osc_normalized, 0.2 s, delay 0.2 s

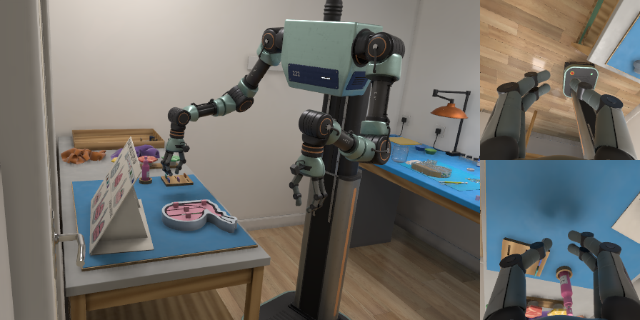R 404 -453 111, 7 -1 -100, 99 10 7, 24, tips 0 -21 146, 12 20 146, -12 20 147. L 443 280 235, 0 0 -100, 0 -100 0, 30, tips 0 24 146, 12 -23 147, -12 -23 147. Base. Camera 1369 973 691, -66 -70 -29, -74 67 8

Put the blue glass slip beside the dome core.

[-0.096, -0.215, -0.072, 0.011, -0.018, -0.232, 0.62, 0.000, 0.000, 0.000, 0.000, 0.000, 0.000, 0.000, 0.000, 0.000, 0.000, 0.000, 0.000, 0.000, 0.000, 0.000, 0.53, 0.000, 0.000, 0.000, 0.000, 0.000, 0.000, 0.000, 0.000, 0.000, 0.000, 0.000, 0.000]
